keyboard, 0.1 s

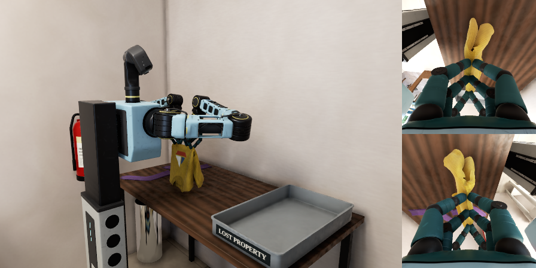R -55 305 1325, -26 96 13, -77 -12 -63, 0, tips 18 -11 129, 19 5 131, -19 5 131, -19 -5 132. L -123 305 1405, 7 96 -27, 76 13 64, 0, tips 18 12 130, 19 -3 130, -19 -5 132, -19 5 132. Base. Camera 562, 0 18 98, 100 0 0

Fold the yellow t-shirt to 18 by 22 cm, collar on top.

-
